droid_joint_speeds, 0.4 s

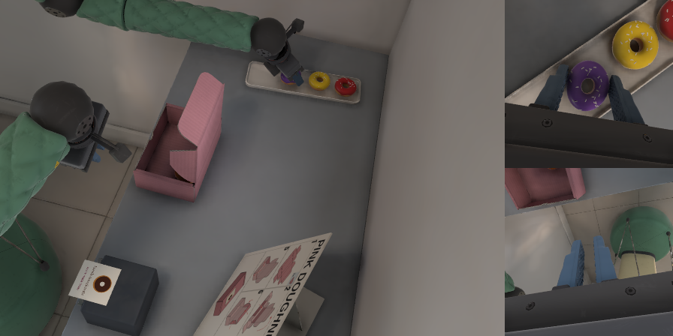R joints 47 24 -68 116 63 -89 73, 569 105 1056, -9 32 -94, 10 -94 -33, 14. L joints 15 27 1 76 3 -73 51, 793 665 828, 28 42 -87, 83 -56 0, 51. Torso joints 924. Base. Camera 988 -353 1889, -14 54 -83, 93 36 8

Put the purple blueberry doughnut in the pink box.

[0.00, 0.00, 0.00, 0.00, 0.00, 0.00, 0.00, 0.87, -0.22, 0.11, 0.01, 0.47, 0.20, -0.16, -0.19, 0.56, 0.002, 0.000, 0.000, 0.000]
